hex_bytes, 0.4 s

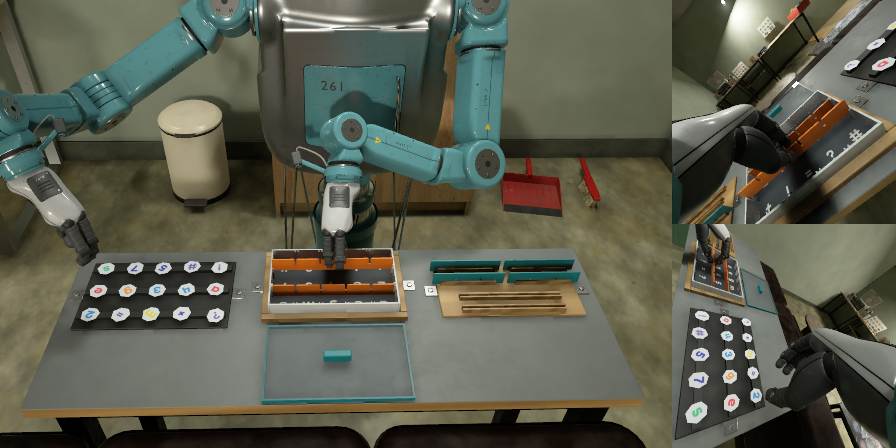R -398 646 677, 0 100 0, 73 0 -69, 33, tips 15 23 125, 24 70 125, 7 70 125. L 5 743 756, 0 99 -14, 0 14 99, 0, tips 16 -44 123, 22 -56 124, 4 -55 126. Base. Camera 784, 1 66 75, 100 -1 0

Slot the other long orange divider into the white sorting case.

800800800800800800A948008008008008008008008008007F180687E800800800FFF800800800800800800800800800800800800
